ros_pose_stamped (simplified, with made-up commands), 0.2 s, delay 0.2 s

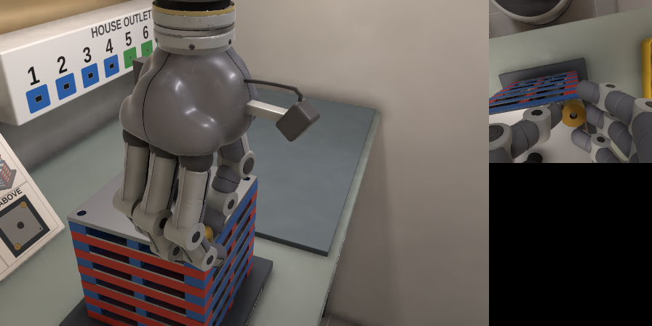R 479 287 200, 0 -1 -100, 0 100 -1, 23, tips 0 -21 175, 30 14 176, 0 25 179, -30 12 175. Base. Camera 270 530 462, 47 -72 -51, -82 -57 4
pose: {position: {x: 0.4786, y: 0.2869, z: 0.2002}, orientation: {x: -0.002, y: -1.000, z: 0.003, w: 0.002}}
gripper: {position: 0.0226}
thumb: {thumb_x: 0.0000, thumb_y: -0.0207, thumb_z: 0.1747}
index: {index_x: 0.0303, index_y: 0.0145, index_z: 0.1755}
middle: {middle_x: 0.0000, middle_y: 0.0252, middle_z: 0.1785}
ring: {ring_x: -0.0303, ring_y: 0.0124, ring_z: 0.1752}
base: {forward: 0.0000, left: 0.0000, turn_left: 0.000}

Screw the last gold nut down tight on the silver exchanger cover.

pose: {position: {x: 0.4767, y: 0.2880, z: 0.2002}, orientation: {x: -0.414, y: -0.910, z: 0.001, w: 0.003}}
gripper: {position: 0.0081}
thumb: {thumb_x: 0.0000, thumb_y: -0.0104, thumb_z: 0.1707}
index: {index_x: 0.0303, index_y: 0.0148, index_z: 0.1754}
middle: {middle_x: 0.0000, middle_y: 0.0130, middle_z: 0.1753}
ring: {ring_x: -0.0303, ring_y: 0.0125, ring_z: 0.1751}
base: {forward: 0.0001, left: 0.0000, turn_left: 0.000}
